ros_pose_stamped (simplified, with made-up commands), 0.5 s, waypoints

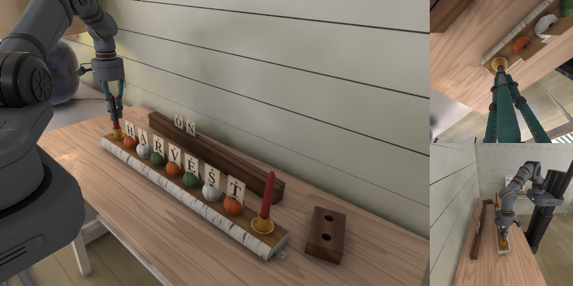R 500 441 137, -1 0 -100, 2 -100 0, 18. Base. Camera 22 -456 570, 66 57 -49, 67 -74 3
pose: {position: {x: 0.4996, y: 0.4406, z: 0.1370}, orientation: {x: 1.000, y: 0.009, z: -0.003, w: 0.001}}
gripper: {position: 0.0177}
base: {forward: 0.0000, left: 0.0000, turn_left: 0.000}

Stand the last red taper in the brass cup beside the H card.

pose: {position: {x: 0.4995, y: 0.4407, z: 0.1249}, orientation: {x: 1.000, y: 0.009, z: -0.003, w: 0.001}}
gripper: {position: 0.0109}
base: {forward: 0.0000, left: 0.0002, turn_left: 0.000}
